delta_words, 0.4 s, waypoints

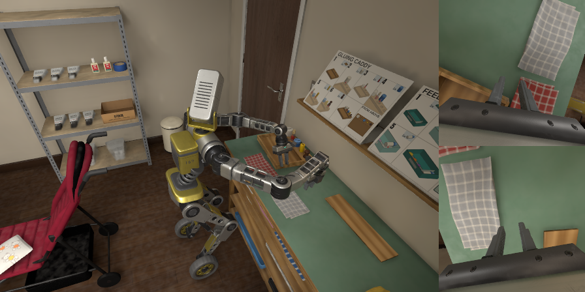R 484 1006 978, -5 99 9, 89 0 46, 29. L 389 1003 1163, 17 92 -34, -89 0 -46, 29. Base. Camera 1093, 0 60 80, 100 0 0

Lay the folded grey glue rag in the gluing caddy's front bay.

R right 1 away 1 tipaway 0 L away 1 tipaway 0 B500500444
